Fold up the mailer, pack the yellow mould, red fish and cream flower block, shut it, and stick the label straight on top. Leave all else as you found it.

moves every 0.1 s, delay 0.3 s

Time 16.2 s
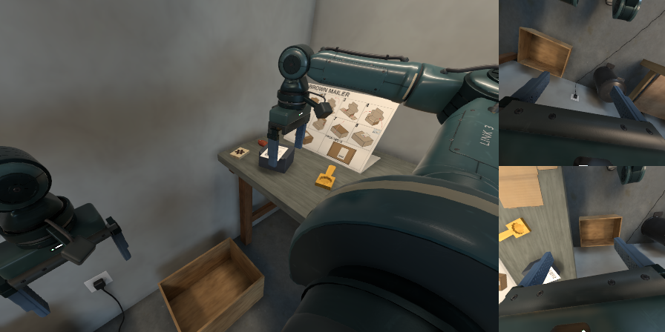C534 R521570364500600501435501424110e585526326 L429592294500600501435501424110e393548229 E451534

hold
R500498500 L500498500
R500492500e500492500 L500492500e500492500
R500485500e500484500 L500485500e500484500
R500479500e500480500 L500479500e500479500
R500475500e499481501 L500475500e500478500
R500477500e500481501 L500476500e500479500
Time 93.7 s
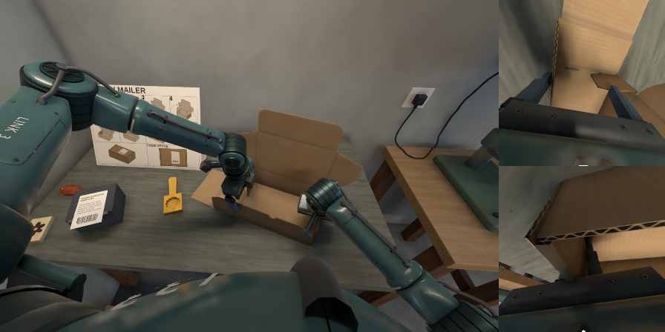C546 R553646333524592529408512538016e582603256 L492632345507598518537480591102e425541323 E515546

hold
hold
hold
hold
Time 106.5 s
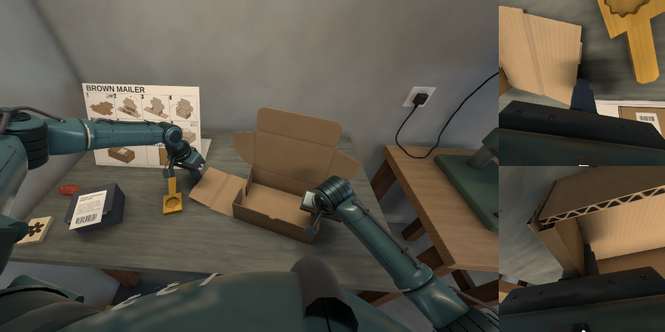C547 R552645334513594532407500537009e584603254 L452643369525596508411520542000e402554310 E515546

L523492492491505495512
L521485493495504497500
L519475495499502497525
L520471496503500496500
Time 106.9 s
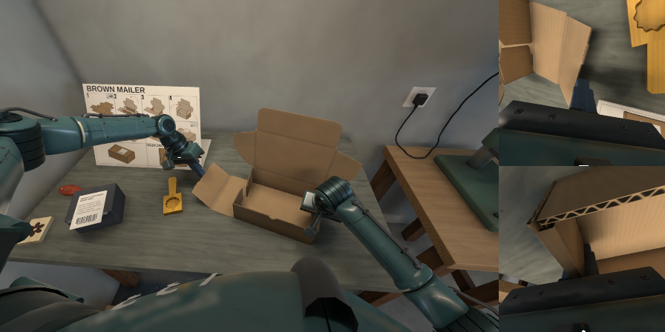C547 R552645334514594532407501538009e584603254 L457636367540591497413539530000e402554310 E515546

L521475495505498495500
L514486496503498497500
L504496500501499499500
L501500501
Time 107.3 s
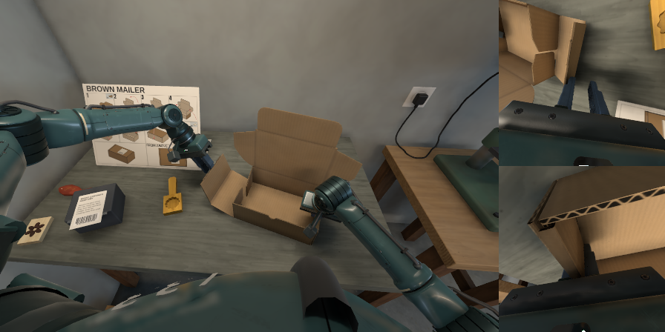C547 R552645334513594532407500538009e583603254 L466627365544589493416544532027e402552311 E515546

hold
hold
L515496499502499497515e501496501
L529491497505498494530e501497501
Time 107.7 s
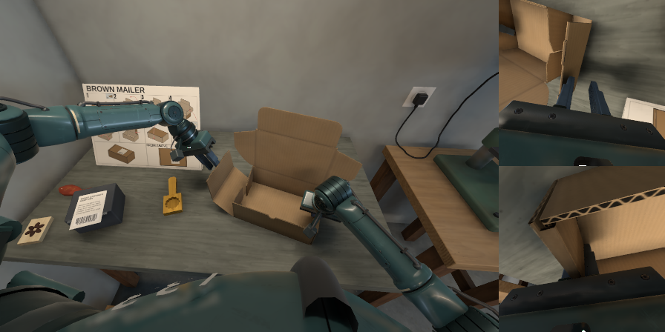C547 R552645334513594532408500538009e583603254 L469623364547588497417545532027e400550310 E515546

L532494495506496494500e501498501
L529501493506495495531
L525508493507496496500
L522514493507496497524
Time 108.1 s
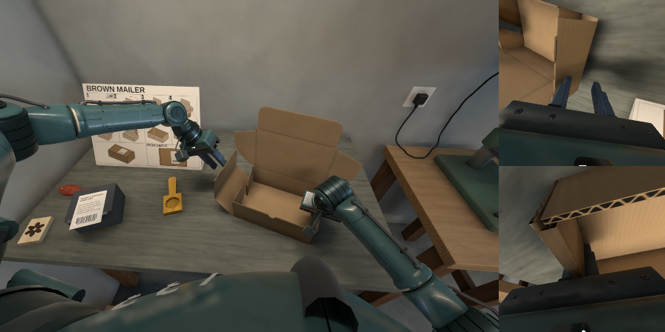C547 R552645334514594532408500539009e583603254 L475621363551586501418548533041e401549310 E515546

L518518494504497498500
L515519494501499500492
L514515494500500501492
L516510493500501501492
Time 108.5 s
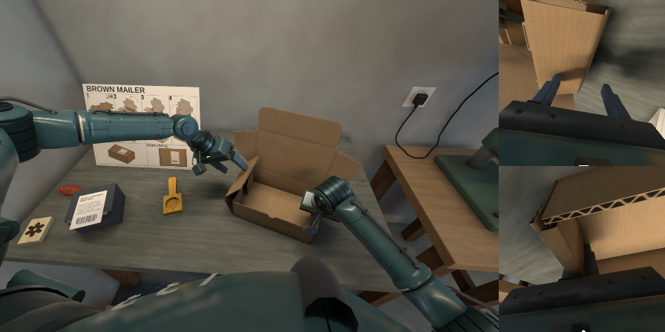C547 R552645334514594531408500539009e583603254 L487623360556582513420550532078e402550311 E515546

L517506493501501502492
L516505493502500505500e518492511
L513506494504500511500e523488513
L510507495506501516497e526488513
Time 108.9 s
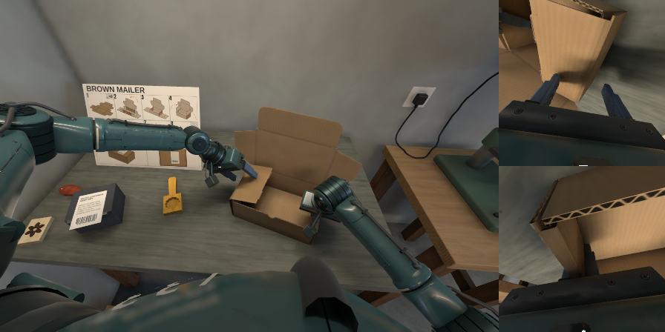C547 R552645334514594532408500539009e583603254 L495628358557581515420551532074e406553313 E515546

L505510498507500518500
L503512499507500517492
L501515500507501517500
L501517500506501516493
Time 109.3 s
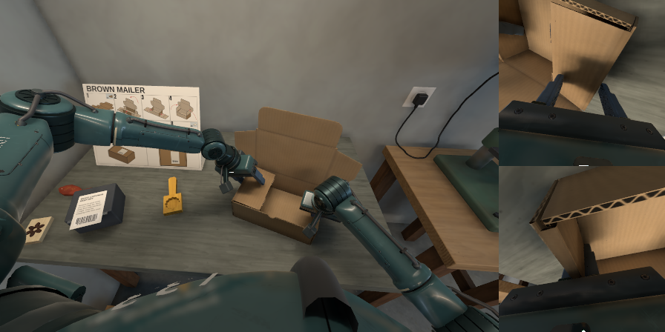C547 R552645334514594532408501539009e583603254 L500631355544588520413536535064e415548318 E515546

L498516501508500516500
L496516501509500514492
L492514503508500513500e522502503
L492511502505500511493
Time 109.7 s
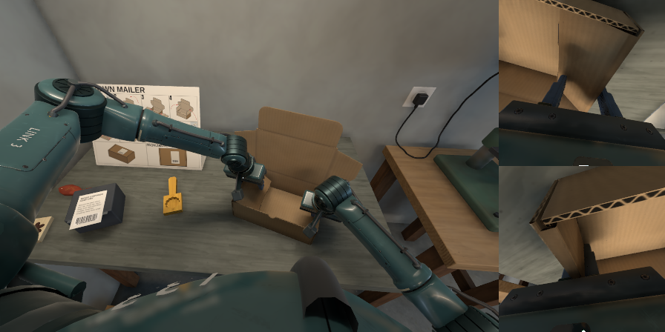C547 R552645334514594532408501539009e583603254 L500635356519594530407507537052e427547322 E515546

L493509502503500509500
L496508501502500507496
L498505501501500505500
L497505501501500504492
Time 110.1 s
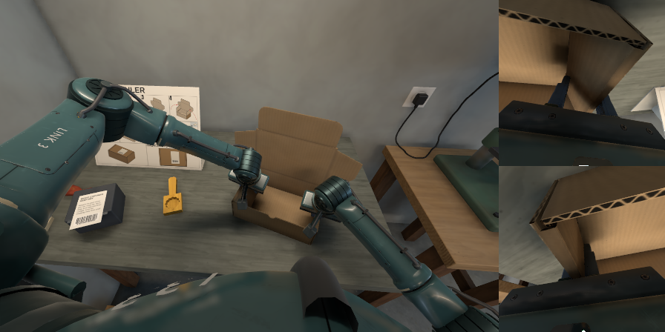C547 R552645334514594532408500538009e583603254 L497640357500591541408484536040e436548324 E515546

L494505502500500502500
R498502500 L491504503499499500500
L492503503499499499492
L495502502498499498500
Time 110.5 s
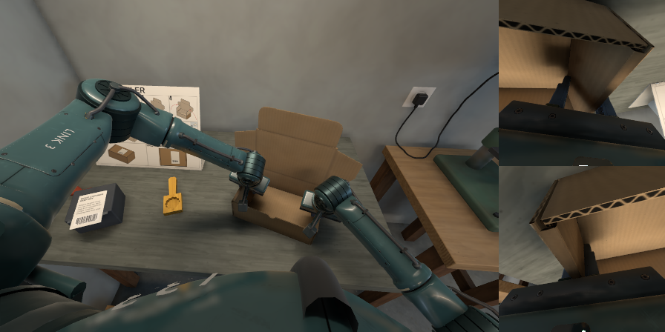C547 R552645334514594532408500539009e583603254 L496641357496590543409479536040e438548324 E515546

L496503502499499499492
L497503501499500500500
L497504501500500501492
hold
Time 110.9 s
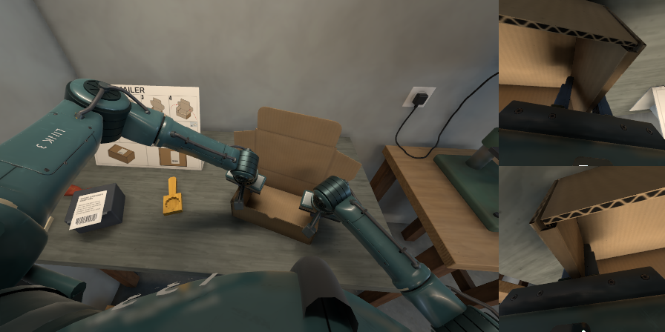C547 R551645334514594532408500538009e583603254 L495641357501591540408485537031e434548323 E515546

L498504501500499502492
hold
hold
L499504500501500503492
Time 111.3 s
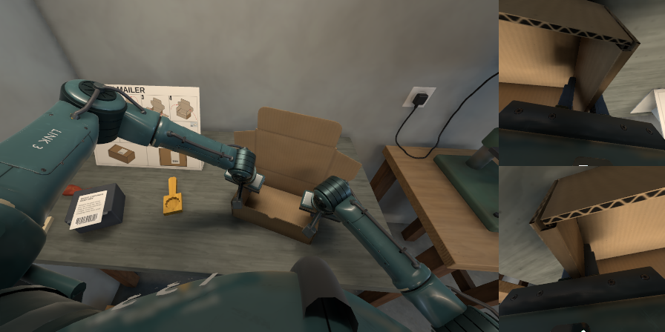C547 R551645334514594532408500538009e583603254 L495641358503592540408487537024e432548323 E515546

L499504501501500504509
L502505501502500506500
L503505501502500507500
L500502502503500507500
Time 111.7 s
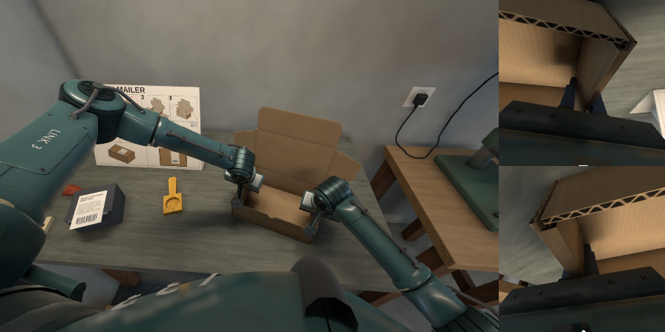C547 R552645334514594531408501538009e583603254 L494641358503592540408487537017e432548323 E515546

L498501501502500505481
L498500501500500501500
L499499500498501497474
L500498500498500496500
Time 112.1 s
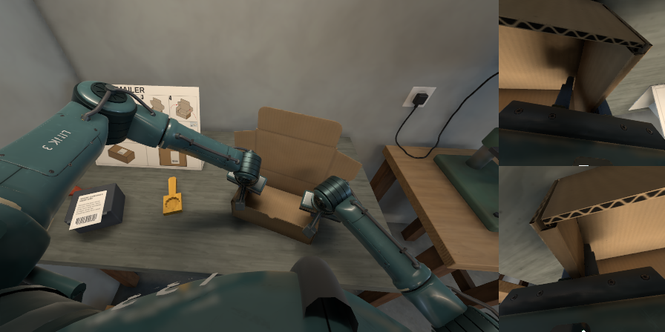C547 R552645334514594531408501539009e583603254 L494642358496590542409479537030e437549324 E515546

L499500500499499497500
L499502501499499500500
L498504501500500502500
hold
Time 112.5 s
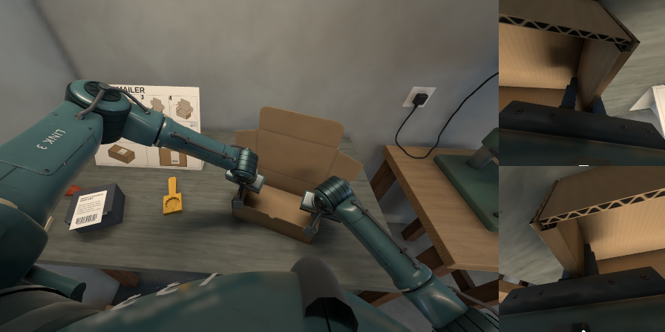C547 R552645334513594532408500538009e583603254 L494641358501591541409484538017e433548323 E515546

hold
hold
L498507501501499504509
L498512502501500503500
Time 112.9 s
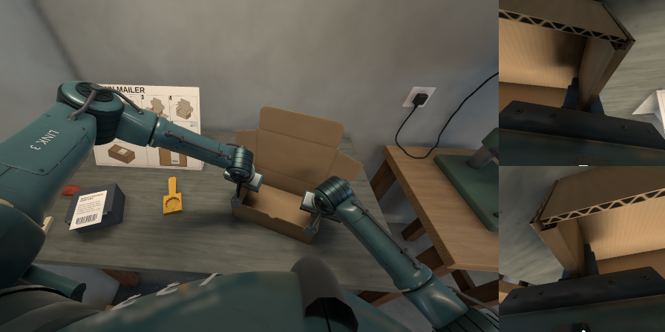C547 R552645334513594532408500539009e583603254 L494641358506592539408489539013e431549323 E515546

L498516502e511506501
L498518502500500502500
L498521501
L497523501
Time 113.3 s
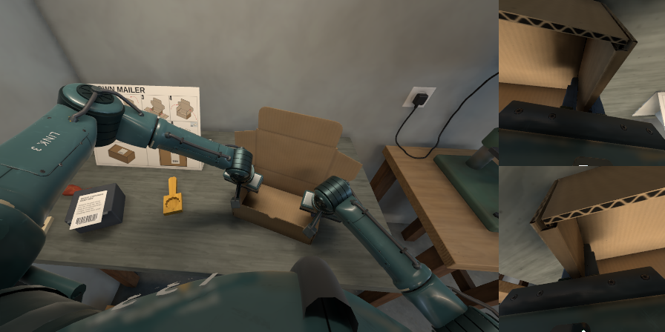C547 R552645334514594531408500539009e583603254 L494643359506592539408489539016e431550323 E515546

L497522501
hold
L497521501
hold
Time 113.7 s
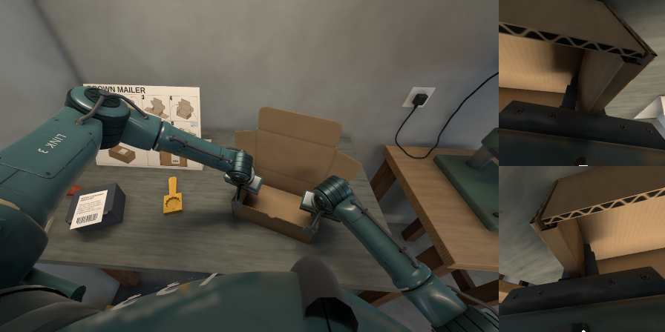C546 R552645335514594531408500539009e583603255 L494645360506592538408490539016e433551324 E515546

hold
L500511500497500497510
L502502499493500492492
L502500501496500494500
hold
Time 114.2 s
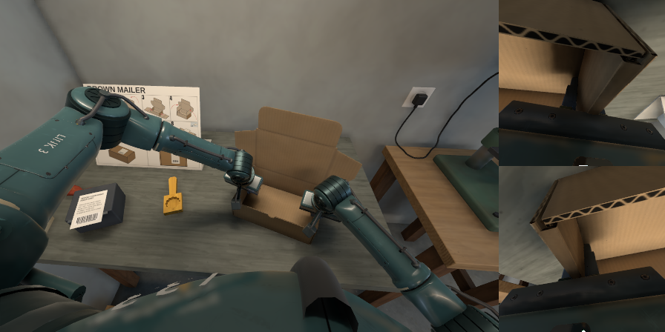C546 R552645335514594531408500539009e583603255 L494645360506592538408490539016e433551324 E515546

L501501501501500499500
hold
hold
L501501501501500499497
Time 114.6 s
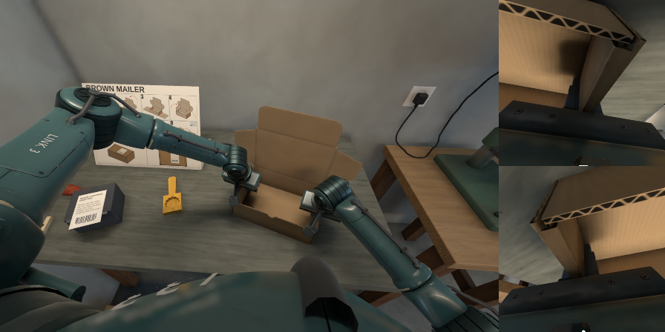C547 R552645334514594531408501539009e583603254 L495645358512594531408500539009e429551322 E515546

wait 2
R500502501500498501500 L500501498501499499500
R500502502500496501500 L499501495501497499500
R501502503500493501500 L497501491501494500500
R501502504500491501500 L496501486501492500500e497501499
R501502504500489500500 L496501483500490499500e497501499
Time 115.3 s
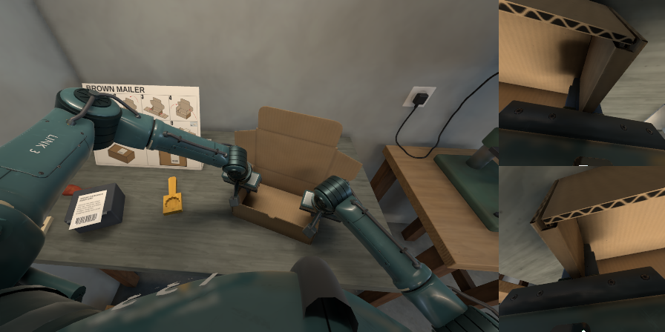C547 R552645334513594532407500538009e583603254 L495645358513594531407500537009e429551322 E515546

R501502505500487500500 L496502480500488499500e497503499
R500502506500486501500 L496502478500487500500e498505499
R499502506500487501500 L496502478500488500500e498504499
R498502505500488501500 L497502480500489500500
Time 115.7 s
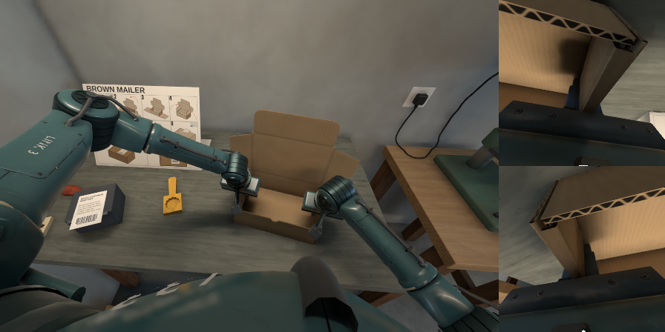C547 R552645335510594533404501526009e586602254 L493645352509594533403500526009e428552322 E515546

R498502504500489500500 L498502483500491500500
R498502503500492500500 L499502488500494500500
R499502502500495501500 L500502493500496499500
R499502501 L501502496
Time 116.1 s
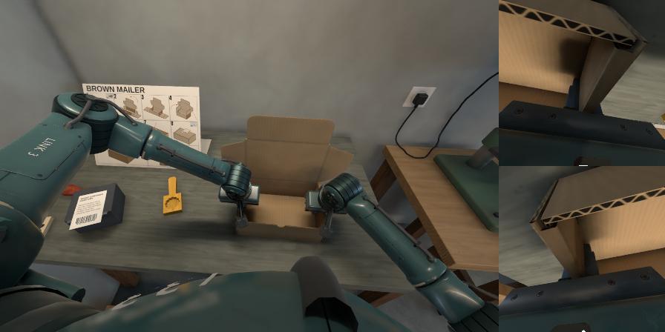C547 R553645338503594534400500507009e589600255 L491645343502594534400500507009e427553322 E515546

L501502499500500500500
hold
hold
R500500500500500500500 L500500500500500500500
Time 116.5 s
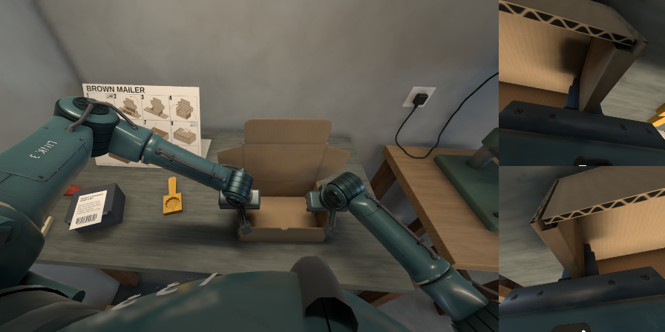C547 R552645339500594534400500500009e589599255 L491645340500594534400500499009e427554321 E515546

hold
hold
hold
R500501500500500500511 L500500500500500500511
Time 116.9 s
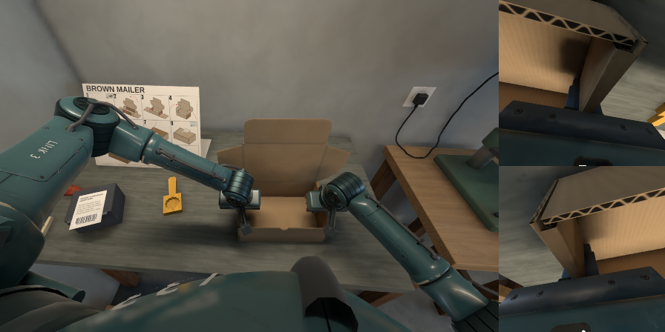C547 R552645338501594534400501500009e589599255 L491645340500594534400500499009e427554321 E515546

R499501500500499500500 L500501500
R499501500500499501500 L500501499
hold
R500499500500500500508 L500500498500500500508
R500494498 L500495497
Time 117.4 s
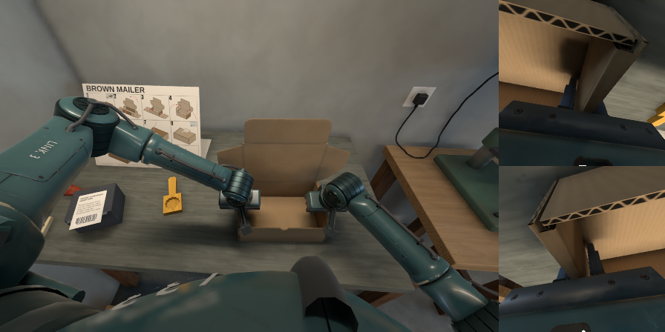C547 R552645338500594534400500499020e589599255 L491645340500594534400500499020e427554321 E515546

R500485495500500500506 L500486495501500500506
R501474490 L500473492
R500464487500500500506 L500464488500500500506e492479501
R500458485 L500458485e492474501
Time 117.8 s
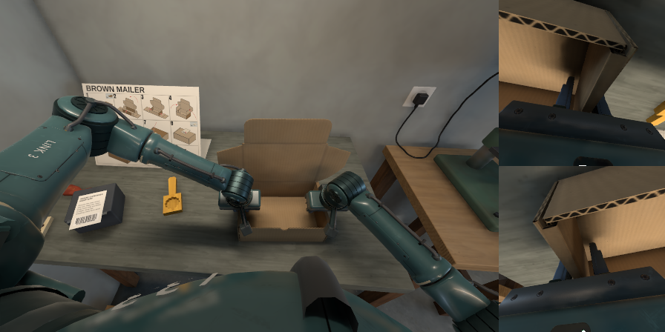C547 R552643338500594534400500499032e590599255 L491643338500594534400500500032e427554321 E515546

R501459487 L495459488499499500500
R504469496 L482469499496497500500
R506477505499495499497 L468478509494496500505
R507476509498482498500 L457480516492495500500
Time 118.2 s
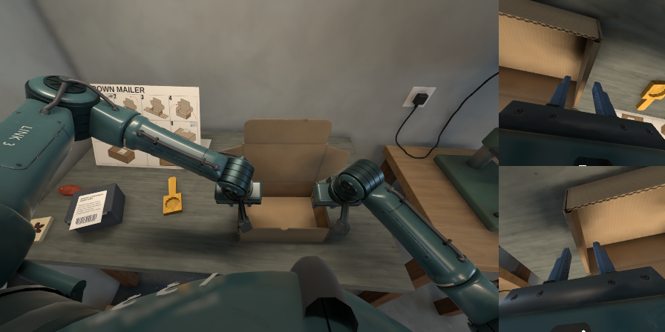C547 R552627332500594534400500499040e594597254 L491627333501594534400501500040e423546321 E515546

R508472510497471498500 L451483519491494499504
R508471509497466498500 L448495521492494499500e460494475
R508472509497465497500 L447508523492494499503e468500477
R508472510497465497500 L449517524491493499500e475505481
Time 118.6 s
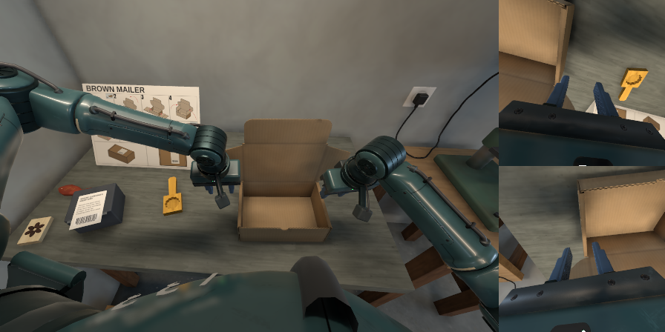C547 R555615334495595532402501481037e597592258 L475616337499597525400501493049e408538315 E515546

R508473511496465497496 L450522523491493499503e483509486
R509474513497465497500 L450523523492494499500e489508491
R509476515497465497495 L453522522493494500500e495506496
R510478518497465497500e495464524 L463517518494495500500
